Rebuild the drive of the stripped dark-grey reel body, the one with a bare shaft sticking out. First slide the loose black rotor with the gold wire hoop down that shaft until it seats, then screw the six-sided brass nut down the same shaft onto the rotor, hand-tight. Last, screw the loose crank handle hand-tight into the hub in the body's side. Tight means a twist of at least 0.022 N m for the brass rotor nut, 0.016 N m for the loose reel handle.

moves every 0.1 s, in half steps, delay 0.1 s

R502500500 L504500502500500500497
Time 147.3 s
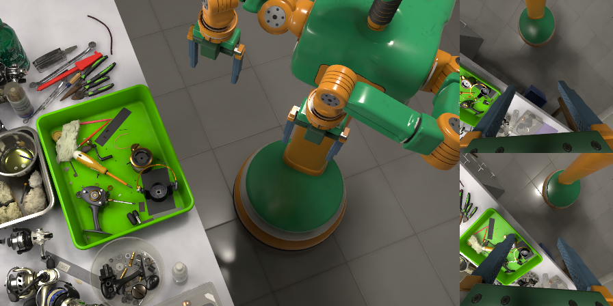C567 R512748399500600500592500462080e498704445 L558748357500600500592500461080e605698340

R481510485496504502500e500500500 L517520511506484500500
R447526461490510507500e496504496 L538552524514462501500
R422538445487514511500e487514489 L546562533522444505500
R416544439485516513500e483522481 L537550538532434506496
R416546439485516515500 L519530539539430510500
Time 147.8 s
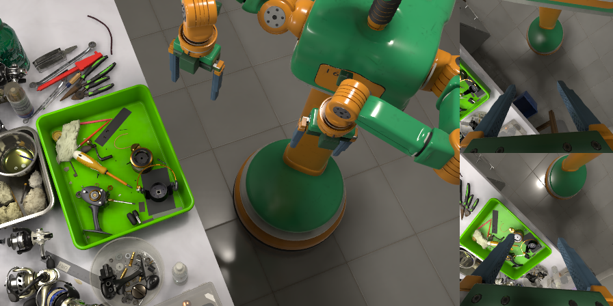C567 R500755390497600494589500455080e497705444 L564758362496599511599505490073e611703335

R416546441485516515500 L500516538541432511500
R418546441483514515500 L488504533541432513500
R420548445485514517500e484526475 L477496524539434514500
R420550447485516517500e490500469 L469490514537434516497
R418554445487516517500 L462484504537434516500
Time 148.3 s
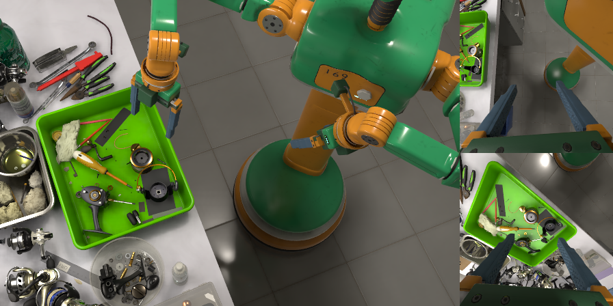C567 R478768375486598483582502443080e492714437 L561760370470589535585508552070e626711330

R420554445487514517500 L457480493537432516500
R424556447487512517500 L455480483539432516500
R429556451487510515500 L456480475539432514497
R435558456487508513500 L458480467539432512500e520498505
R446560463491506511500 L459482457539430512500e516494505
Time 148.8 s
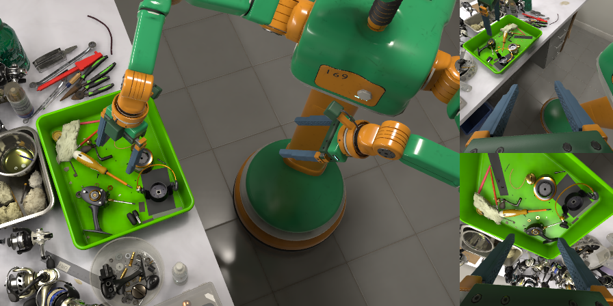C567 R459784361473594477574505434080e490708422 L550755366437570534538490592067e635715330

R460560471493504508500 L465488450539430510500e514506501
R477544479 L475492460531446508500e508510499
R491520491 L491496479
L500498496502492502500
hold
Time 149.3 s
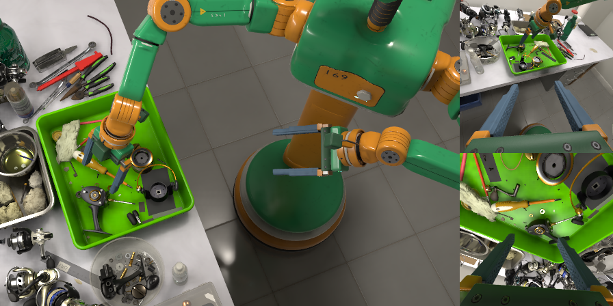C567 R451795355469592475572506431080e489713410 L542753357422559519498467594067e638716331

hold
R502500500
hold
hold
hold
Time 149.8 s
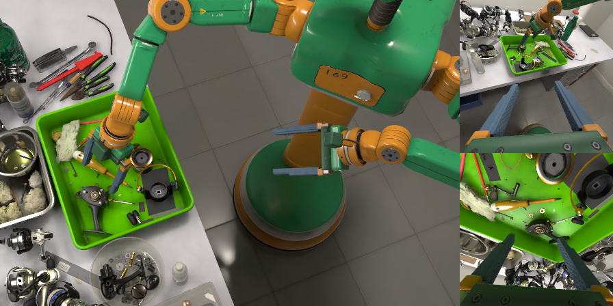C567 R451795355469591474572505431080e490713410 L542753357422560518498468595067e638716331

hold
R504496504 L506500502
R506496504
L504500502
hold
R502498502
hold
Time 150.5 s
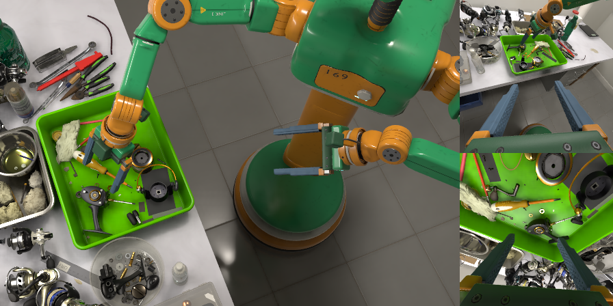C567 R451795356469591474572505431080e489713410 L543753357422560518498468595067e639716331

R500496504500502500500
R495492508500502502500
R485486517500504504500
R476478526500506506500
R468472534501510508500
R463468542501512508500e501486520
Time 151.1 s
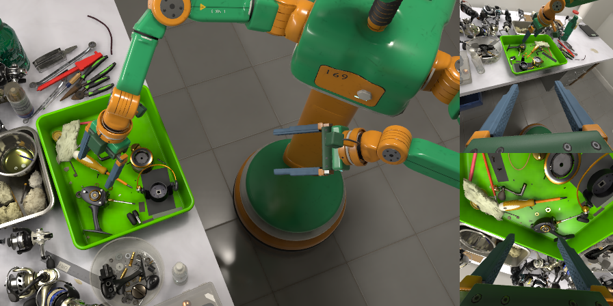C567 R448792359466591475570507429080e489712413 L543753357422560519498468595067e639716331

R459466551501514508500
R458468561503516508500
R462470567503518508500e502494536
R466476570500518506500e505494540
R475484572500518504500
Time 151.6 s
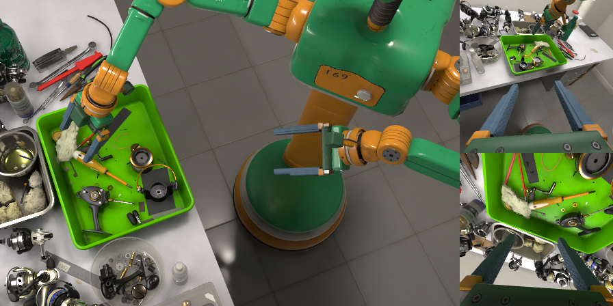C567 R437784372458589480560511421080e489710422 L543753357422559519498468595067e639716331

R483494571500520500500
R494504563500518498500
R505516552500514494500e502524532
R515526539499512492500e500534526
R525534522499508488500e501538522
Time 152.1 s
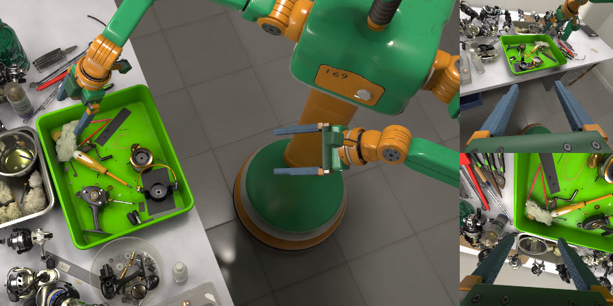C567 R432784388457589485548509413080e491713433 L543753357422560519498468595067e639716331

R532536504497502488500e499542514
R539534483497498488500e496544506
R542532467497492488500
R543526455497488490500
R543518445497486492500e495540480
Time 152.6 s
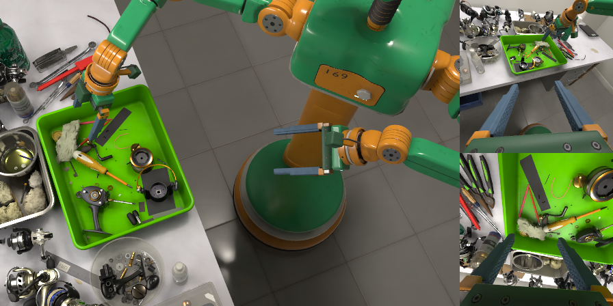C567 R440793387466593483548502412080e490723436 L543753357422560518498468595067e639716331

R540508437498484494500e492530470
R536500434498482498500e492518464
R532490434498480500500e494512466
R528484436498480502500e496508468
R524480442498482504500e496504468
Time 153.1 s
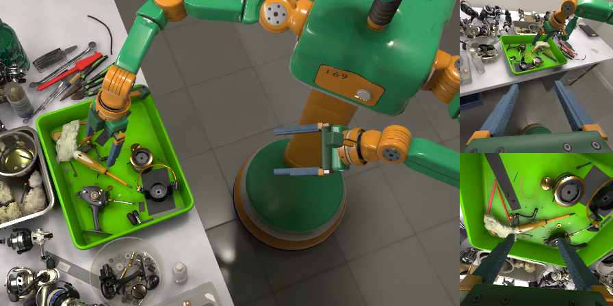C567 R449795371473594478561499420080e489729429 L543753357422560518498468595067e639716331

R521476451498484506500e496500470
R515476457498486506500e496496472
R514478465500488506500e499496478
R510480473500492506500e499496482
R507484482498494506500e499496488
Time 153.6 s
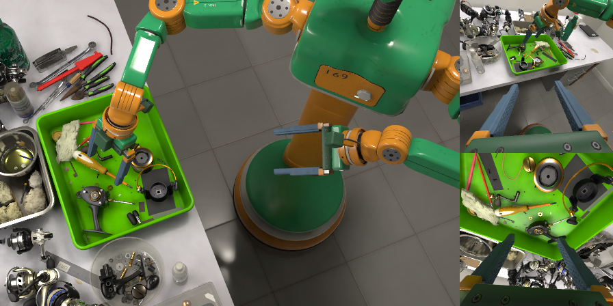C567 R454790358472593475571502430080e488729421 L543753357422560518498468595067e638716331

R505490490
R504496496
R502498500500498500500
hold
R504500502500500500500
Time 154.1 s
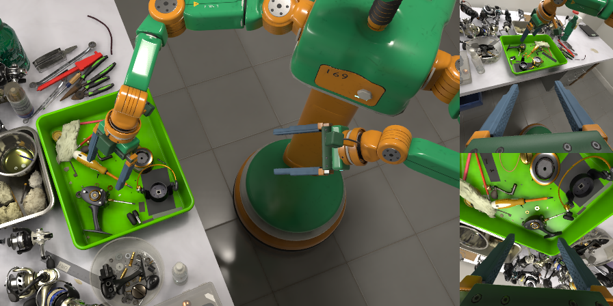C567 R454787355470592473573504432080e488729420 L543753357422560518498468595067e638715331

R502502502 L502500500502498500497
R496520496 L495502482514478501500
R487544489 L485504459532452502500
R481556483498500502500 L481510447542438501500
R481556483 L483516447546436501497
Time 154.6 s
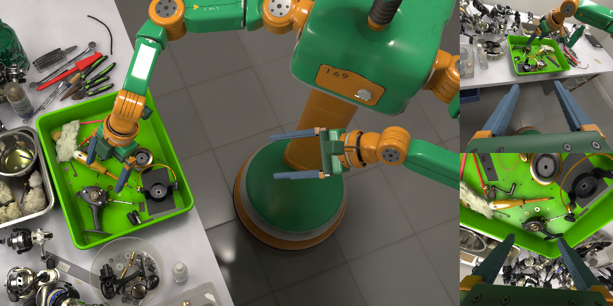C567 R453792354471592473573504432080e488730417 L541753353419558512483457589064e638717330

R483550487 L487522453548436499500
R485544489498500502500 L491530458550438497500
R487542491 L494536468552440495500e472532498
R489540491 L497540478554442493497e472528498
R489534491 L495542490558446492500e470526500
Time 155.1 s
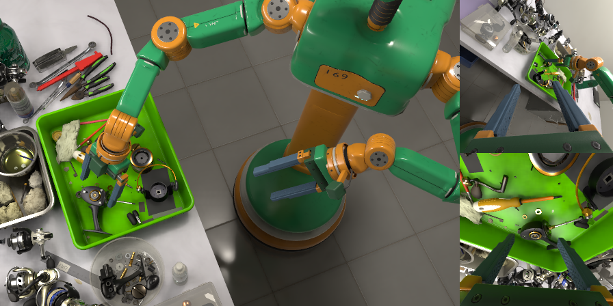C567 R448806350470591472573504432080e491737410 L537760341420560492443428539061e633727329

R492528493 L496544500560448492500
R493522492 L497544512561452490500
R498518494 L495542522563456490497
R500510498 L494536530565458490500
R502502502500500502460 L494532536567460490500
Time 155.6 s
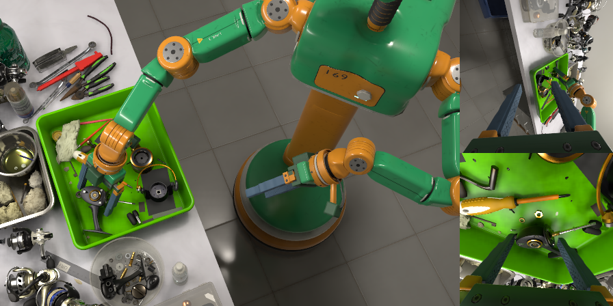C567 R445814348470591472573504432080e494741402 L535771342430571494434432469055e625735330

R502498502500500502460 L495526540570462491500e483524509
R504498502500500502460 L495520542570466491500e489522509
R504498502500500500490 L495514542570468491500
R504498502500500500490 L493508541572468491497
R504490502500500500490 L494504536572470491500
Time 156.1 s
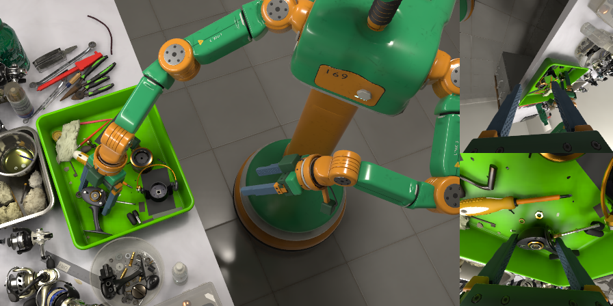C567 R445814348469591472573504432069e494742401 L532778352435574519449476417055e621742333

R504482502 L494500534574472493500
R504468502 L496496528574472495500
R504458504 L497494522574472495500
R504450504 L501494514572472493500
R504448502 L503494508572472495500
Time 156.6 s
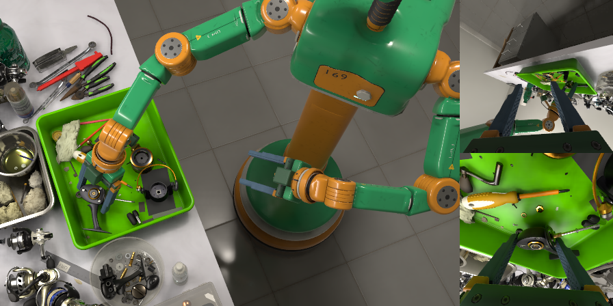C567 R445809348469591473573505432069e492739404 L530778359431556547473540412052e622751337

R504444500 L506496500572472497497
R504442500498500500500 L507500492574472497500
R504458502 L513504485574472497500
R502480502 L517510479572470497500
L522518473572468499500
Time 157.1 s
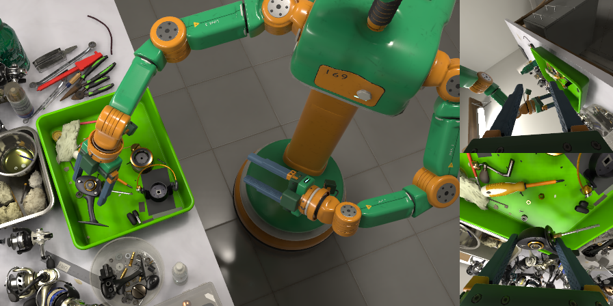C567 R445796348469591472573504432069e490733408 L531778358420523555494589454049e627761345

R504498502 L528524470570468499500
L523518478548478499500
L512508493
R502498502
hold
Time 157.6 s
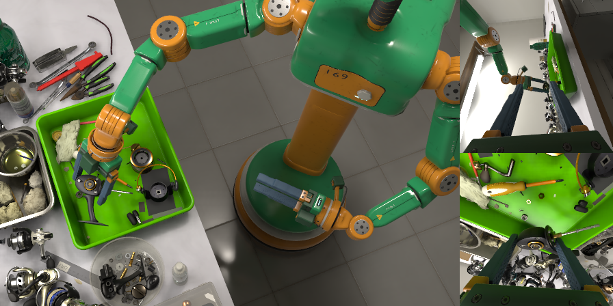C567 R445795348469591472573504432069e490733408 L536782352409500542500600500049e632768353

R506496502
R534486504498514502500
R567474508496530504500
R589468510494538504500
R595470512494538502500
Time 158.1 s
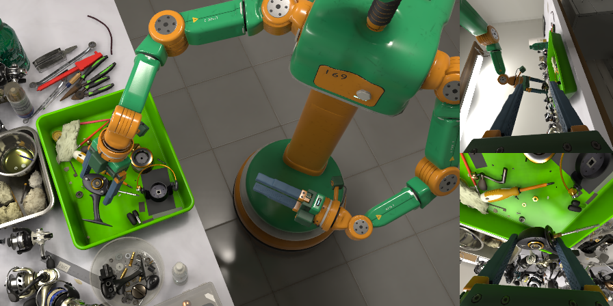C567 R451793349464590474566505425069e489732412 L536782352409500542500600500049e632768353

R595474512496540502500
R595478510496540502500
R597480510496540502500 L502500500
R597480512496540502500
R599482512496542502500e518506435
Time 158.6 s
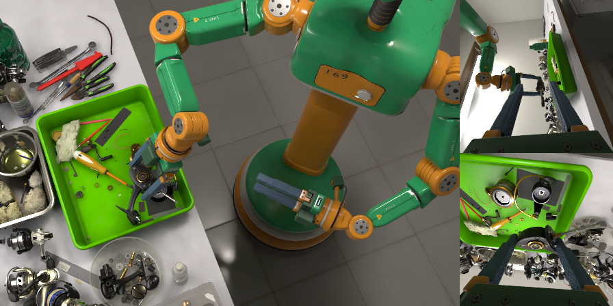C567 R476787352454588485535503406069e490732409 L536782352409500542500600500049e632768353

R599486512496542504500e525498424 L502498502
R601490514498542504500e535488416 L492498507
R601492512498540504500e542474413 L481500511
R601492512498540504500e554466412 L473500514
R597494514498540504500e559468422 L473498514
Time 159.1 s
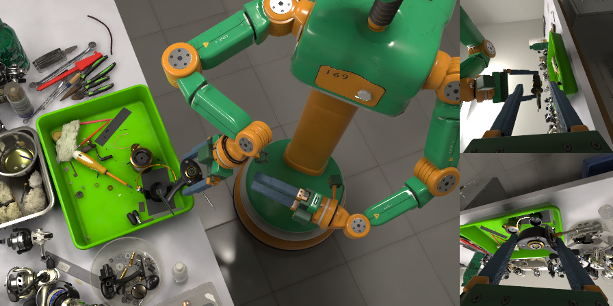C567 R501784355448585502498501400069e497731389 L534782353409500542500600500049e631768353

R567496512498530502500e545476449 L483498511
R529498508 L494500506
hold
R500500502500500500500 L500500502500500500500
L502500502
